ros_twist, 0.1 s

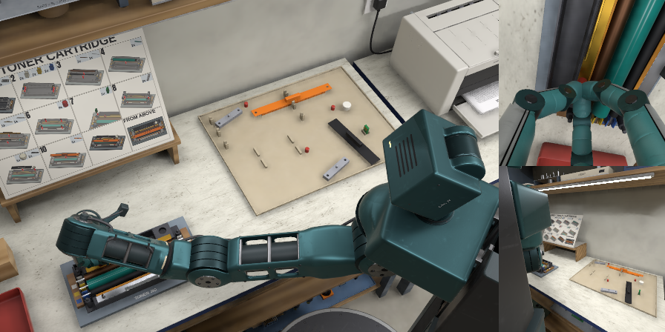R 624 245 76, 1 -1 -100, -70 72 -1, 0, tips 0 -6 152, 5 3 152, -6 3 152. Base. Camera 36 581 1252, 30 -51 -80, -85 -53 3

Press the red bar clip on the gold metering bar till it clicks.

twist: {linear: {x: 0.001, y: 0.000, z: 0.030}, angular: {x: 0.00, y: 0.00, z: 0.00}}
gripper: {position: 0.000}
thumb: {thumb_x: 0.000, thumb_y: -0.112, thumb_z: 0.051}
index: {index_x: 0.110, index_y: 0.060, index_z: 0.070}
middle: {middle_x: -0.112, middle_y: 0.071, middle_z: 0.072}
cmd_vel: {linear: {x: 0.000, y: 0.000}, angular: {z: 0.00}}
